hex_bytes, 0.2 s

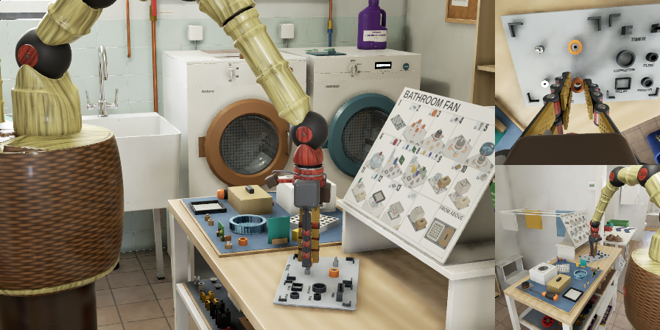R 132 565 1469, 1 100 0, -20 0 -98, 19. Base. Camera 616, 0 24 97, 100 0 0

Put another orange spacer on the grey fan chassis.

7F5803839800800800EC1800800800
